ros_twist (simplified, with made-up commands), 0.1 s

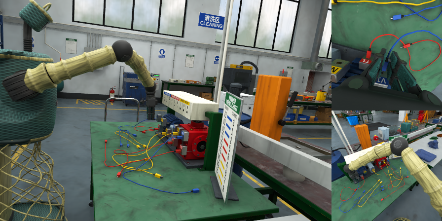R 824 133 149, 10 1 -100, -1 100 1, 13. Base. Camera 390 -1522 533, 31 93 -18, 95 -29 10

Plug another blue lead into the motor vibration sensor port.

twist: {linear: {x: 0.026, y: 0.000, z: 0.001}, angular: {x: 0.00, y: 0.00, z: 0.00}}
gripper: {position: 0.000}
cmd_vel: {linear: {x: 0.000, y: 0.000}, angular: {z: 0.00}}
